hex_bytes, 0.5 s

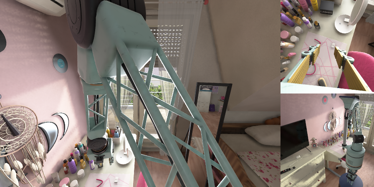R -238 674 483, -9 95 31, 99 4 17, 56. Base. Camera 978, 0 34 94, 100 0 0

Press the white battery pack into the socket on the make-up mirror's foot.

7308C2B465B19D381BAF2800800800
